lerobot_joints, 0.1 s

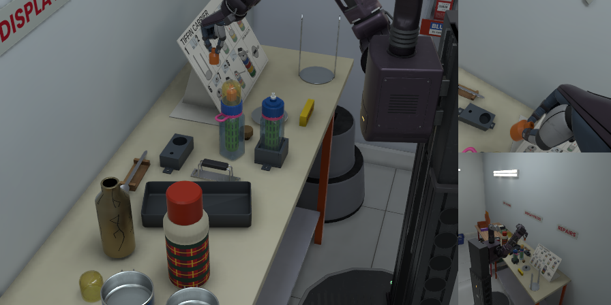R joints 147 21 -128 101 102 -74 94, 503 -91 1179, 1 0 -100, 88 -48 1, 2, tips 13 28 104, 13 47 105, 6 37 53, -8 34 48, -18 34 44. Torso joints 651. Base. Camera 350 1485 2030, 6 -80 -60, -100 -7 -1
{"j1.pos": 147.1, "j2.pos": 21.4, "j3.pos": -128.3, "j4.pos": 101.5, "j5.pos": 101.6, "j6.pos": -74.3, "j7.pos": 93.8, "grip.pos": 2, "thumb_x.pos": 12.6, "thumb_y.pos": 27.9, "thumb_z.pos": 104.2, "index_x.pos": 13.4, "index_y.pos": 47.1, "index_z.pos": 105.5, "middle_x.pos": 5.7, "middle_y.pos": 37.4, "middle_z.pos": 53.2, "ring_x.pos": -8.1, "ring_y.pos": 34.5, "ring_z.pos": 47.9, "little_x.pos": -18.0, "little_y.pos": 33.8, "little_z.pos": 43.6, "t1.pos": 651.0, "forward.pos": 0.0, "left.pos": 0.0, "turn_left.pos": 0.0}

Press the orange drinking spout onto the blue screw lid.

{"j1.pos": 154.7, "j2.pos": 19.5, "j3.pos": -130.3, "j4.pos": 111.7, "j5.pos": 107.5, "j6.pos": -74.8, "j7.pos": 104.7, "grip.pos": 0, "thumb_x.pos": 14.0, "thumb_y.pos": 40.4, "thumb_z.pos": 100.2, "index_x.pos": 15.4, "index_y.pos": 35.8, "index_z.pos": 101.4, "middle_x.pos": 5.6, "middle_y.pos": 36.9, "middle_z.pos": 53.3, "ring_x.pos": -8.2, "ring_y.pos": 34.1, "ring_z.pos": 48.4, "little_x.pos": -17.7, "little_y.pos": 33.8, "little_z.pos": 43.6, "t1.pos": 651.1, "forward.pos": 0.0, "left.pos": 0.1, "turn_left.pos": 0.0}
